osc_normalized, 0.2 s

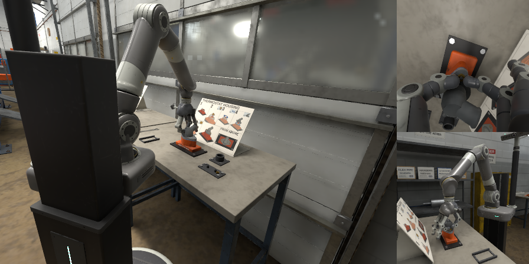R 544 -76 92, 0 1 -100, 97 -26 0, 6, tips 0 -18 158, 30 95 176, 0 11 160, -30 95 176. Base. Camera -426 -398 435, 92 22 -31, 26 -96 8

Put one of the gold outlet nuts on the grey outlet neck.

[-0.001, -0.003, 0.000, 0.001, 0.001, -0.217, 1.00, 0.000, 0.000, 0.000, 0.000, 0.000, 0.000, 0.000, 0.000, 0.000, 0.000, 0.000, 0.000, 0.000, 0.000, 0.000]
